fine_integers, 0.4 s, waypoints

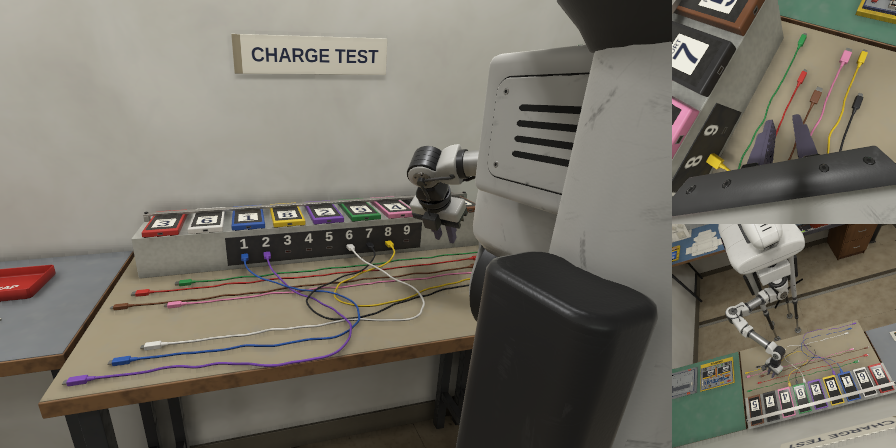R 728 -291 85, 27 -51 -82, -89 -46 -1, 25. Base. Camera 54 271 410, 87 -36 -33, -38 -92 0
72811,-29053,8493,23362,-14190,7434,2488,0,0,0

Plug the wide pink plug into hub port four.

68255,-38649,8003,19003,-18492,6056,2488,-19,0,-2
